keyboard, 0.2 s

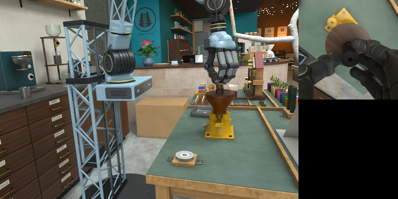R 270 120 878, 2 100 -4, 45 -4 -89, 28, tips 0 -24 175, 30 14 176, 0 27 179, -30 15 176. Camera 349, -1 21 98, 100 6 0

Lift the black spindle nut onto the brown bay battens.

> q18 x15 thumb 0 -1 0 index 0 1 0 middle 0 1 0
